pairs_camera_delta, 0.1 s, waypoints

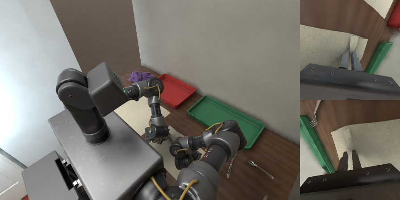R 277 343 931, 54 22 81, -50 86 10, 14. L 121 237 1064, 54 22 81, 50 -86 -9, 10. Base. Camera 1755, -9 -72 -68

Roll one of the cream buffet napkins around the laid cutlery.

R: position x=+0 y=+0 z=+0 rotation rx=-0.4 ry=-0.3 rz=-0.2 | L: position x=+0 y=+0 z=+0 rotation rx=+0.2 ry=-0.6 rz=+0.3 grip=+5 | base forward=+0 left=+0 turn_left=+0.0
